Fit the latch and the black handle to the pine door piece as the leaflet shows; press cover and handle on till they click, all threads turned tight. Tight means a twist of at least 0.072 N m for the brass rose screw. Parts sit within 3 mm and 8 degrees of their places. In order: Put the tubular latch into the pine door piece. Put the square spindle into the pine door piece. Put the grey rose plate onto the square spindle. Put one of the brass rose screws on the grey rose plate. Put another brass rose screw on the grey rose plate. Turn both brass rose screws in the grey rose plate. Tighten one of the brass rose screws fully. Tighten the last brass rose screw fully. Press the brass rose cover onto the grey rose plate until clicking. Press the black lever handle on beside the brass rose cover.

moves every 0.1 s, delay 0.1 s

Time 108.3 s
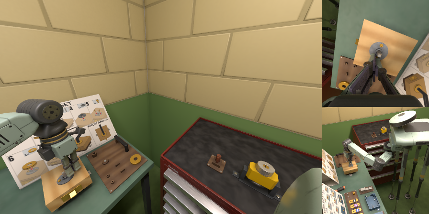C525 R417595317500600500406500535000e408552229

hold
hold
hold
R500500500500500500500
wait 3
R500500500500500500516
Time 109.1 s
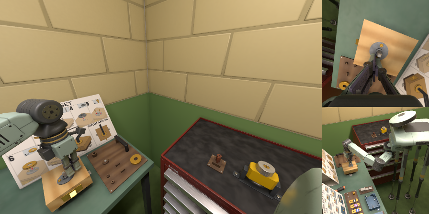C525 R417595317501600500407501536000e408552229

hold
hold
hold
hold
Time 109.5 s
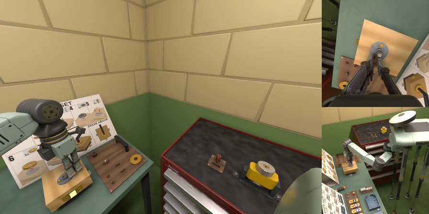C525 R417594317501600500407501536013e408552229

hold
R499501500500497501500
R497502500500486501500
R495502500500475501500
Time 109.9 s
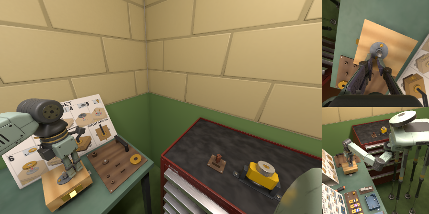C525 R417595317500600500405500532015e408552229

R495502500500471500500
R497502499500473500500
R499500499500483500500
hold
